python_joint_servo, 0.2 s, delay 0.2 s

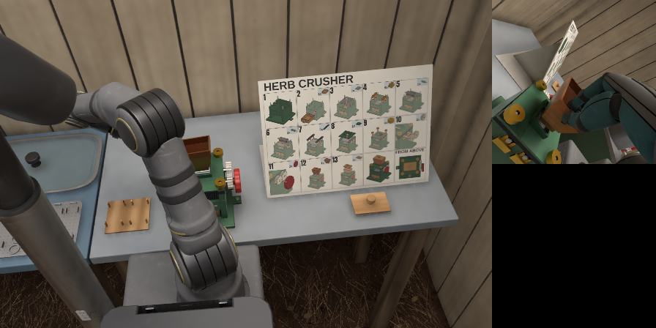R joints -24 19 17 104 -43 107 131, 358 77 200, -18 -39 -90, 11 -92 38, 0, tips 12 34 104, 17 43 106, 2 44 105. Torso joints 530. Base. Camera -373 -85 956, 66 0 -75, -6 -100 -5
arm.servo_j([-0.415, 0.325, 0.302, 1.821, -0.757, 1.865, 2.279])
arm.gripper.move(0.000)
arm.move_thumb(0.012, 0.034, 0.104)
arm.move_index(0.017, 0.043, 0.106)
arm.move_middle(0.002, 0.044, 0.105)
torso.move(0.530)
base.move(0.000, 0.000, 0.000)

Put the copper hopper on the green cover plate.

arm.servo_j([-0.419, 0.345, 0.301, 1.814, -0.758, 1.860, 2.290])
arm.move_thumb(0.016, 0.059, 0.092)
arm.move_index(0.016, 0.024, 0.096)
arm.move_middle(0.004, 0.035, 0.100)
